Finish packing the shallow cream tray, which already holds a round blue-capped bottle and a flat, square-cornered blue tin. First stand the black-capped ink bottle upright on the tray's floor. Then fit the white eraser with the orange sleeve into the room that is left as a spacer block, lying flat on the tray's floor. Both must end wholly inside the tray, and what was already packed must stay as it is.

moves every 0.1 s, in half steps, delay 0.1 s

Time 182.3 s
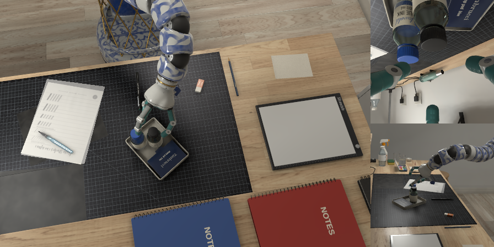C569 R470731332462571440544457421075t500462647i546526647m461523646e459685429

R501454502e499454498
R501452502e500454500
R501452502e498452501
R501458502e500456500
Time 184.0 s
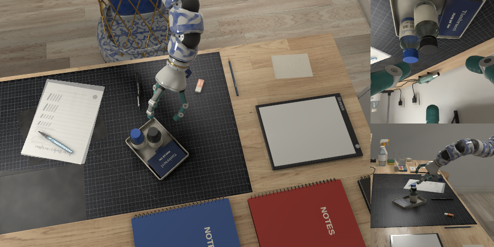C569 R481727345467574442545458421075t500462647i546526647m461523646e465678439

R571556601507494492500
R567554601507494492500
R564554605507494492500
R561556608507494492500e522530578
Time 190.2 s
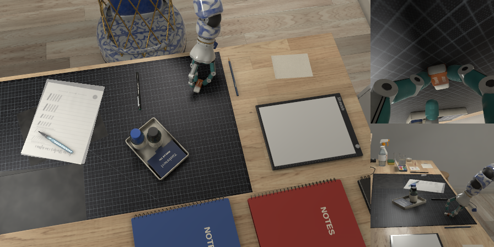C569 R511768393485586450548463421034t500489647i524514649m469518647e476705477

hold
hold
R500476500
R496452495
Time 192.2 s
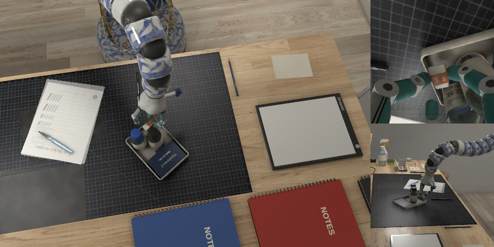C569 R469759349483597484495483402033t500490647i524514649m469518647e447681417

hold
hold
R501498502498500501500
R504502498495498507500
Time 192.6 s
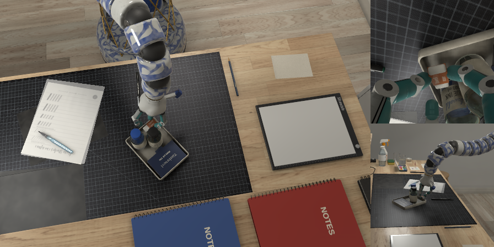C569 R469759349483597484495483402033t500490647i524514649m469518647e447681417

R505506497489498514500
R508508498485498519500
R510508497482498522500
R510508497482498522500e544500517
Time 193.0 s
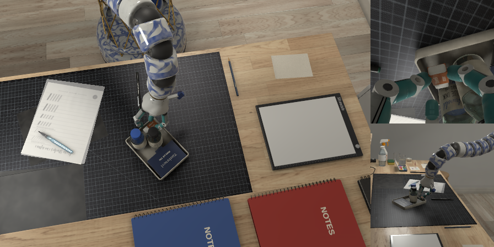C569 R470761348474594476498475403033t500490647i524514649m469518647e453683420

R509508496482498522500
R507508497487498515500
R503510501
R504512503496500502500
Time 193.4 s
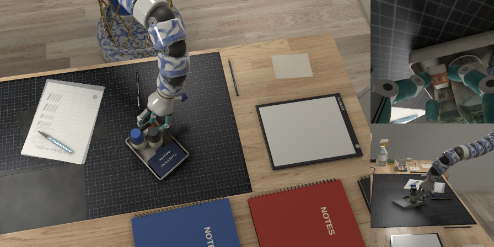C569 R470763347465588469502468405033t500490647i524514649m469518647e459682421

R501512502
R501512502
R501510502
R501506502
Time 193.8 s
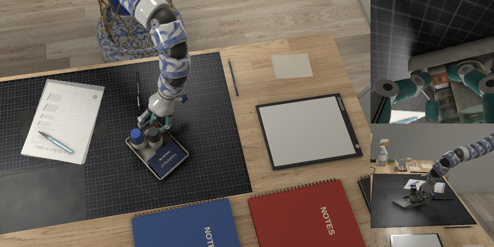C569 R470765347465588468502467406033t500490647i524514649m469518647e459683422

hold
hold
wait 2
Rt500500499i505503500
hold
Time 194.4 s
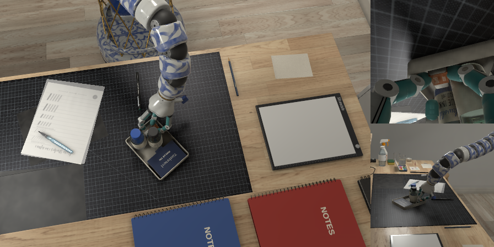C569 R471765347465588468502467406034t500490647i524515649m469518647e459684422

hold
Ri504503500
Ri503501499
Rt500500501
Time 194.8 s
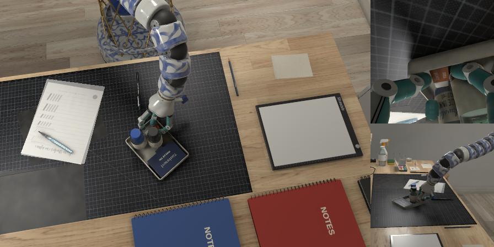C569 R470765347465588468502467406037t500490646i529518649m469518647e459684422

hold
Ri500500499
Ri500500499
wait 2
R500484504
R501464506
R507436510
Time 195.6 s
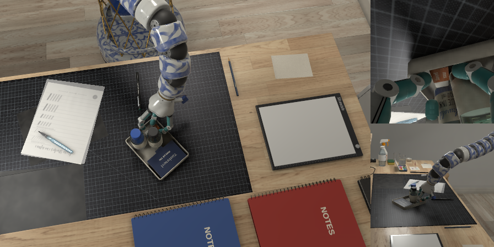C569 R470765347465588468502467406038t500490647i531518647m469518647e459684422

R516414515
R522398523501500502500
R527390525
R519394535
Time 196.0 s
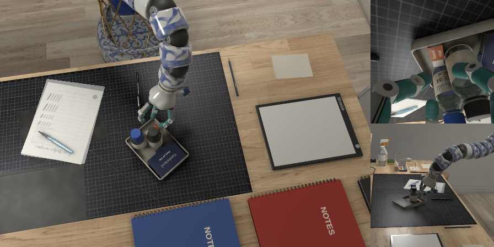C569 R473749349465588468502467406038t500490647i531518647m469518647e460679427

R511400541
R499422549e511478541
R492438548e509486542
R487456542e507492537
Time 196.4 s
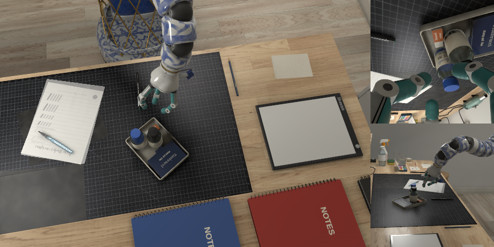C569 R474733356466588468502467406038t500490647i531518647m469518647e463676435

R489468532e506496530
R493484521e503498516
Re500498504
hold
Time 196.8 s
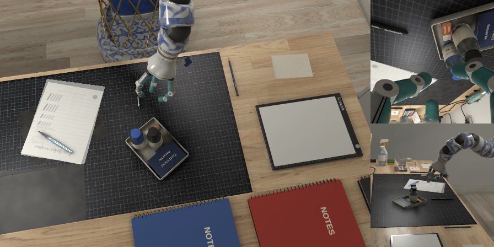C569 R473728361465588468502467406038t500490647i531518647m469518647e463675439

hold
hold
hold
hold
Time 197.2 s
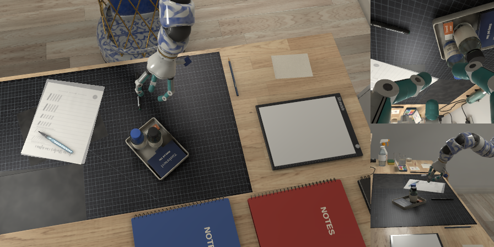C569 R472728361465588468502467406038t500490647i531518647m469518647e463675439

hold
hold
hold
hold
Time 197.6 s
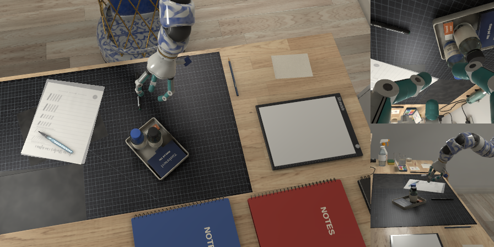C569 R472728361465588469502467406038t500490647i531518647m469518647e463675439

hold
hold
hold
hold
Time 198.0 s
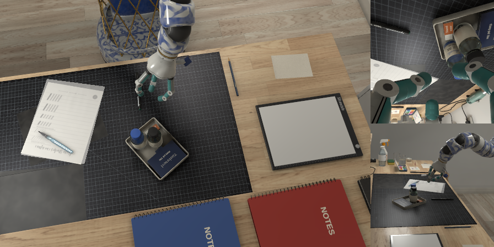C569 R472728361465588469502467406038t500490647i531518647m469518647e463675439

done
